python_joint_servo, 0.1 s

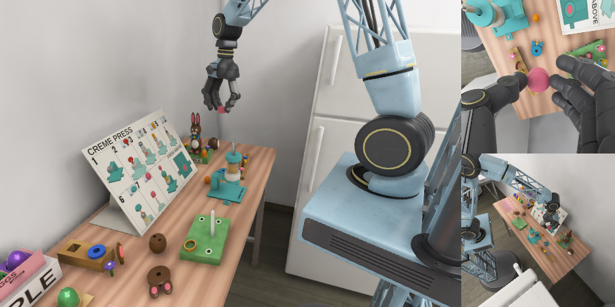R joints 8 21 -9 106 9 55 -20, 652 -141 306, 0 8 -100, 100 -2 0, 29, tips 0 -27 176, 30 32 178, 0 25 179, -30 33 178. Torso joints 580. Base. Camera 54 672 603, 50 -74 -45, -82 -57 3
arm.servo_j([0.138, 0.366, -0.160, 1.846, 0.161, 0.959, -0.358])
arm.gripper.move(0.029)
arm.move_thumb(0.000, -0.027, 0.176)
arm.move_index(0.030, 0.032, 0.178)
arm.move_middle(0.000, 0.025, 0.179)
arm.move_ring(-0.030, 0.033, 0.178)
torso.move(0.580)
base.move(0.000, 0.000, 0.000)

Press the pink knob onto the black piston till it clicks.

arm.servo_j([0.102, 0.275, -0.154, 1.969, 0.146, 0.932, -0.316])
arm.gripper.move(0.014)
arm.move_thumb(0.000, -0.021, 0.175)
arm.move_middle(0.000, 0.017, 0.176)
arm.move_ring(-0.030, 0.034, 0.179)
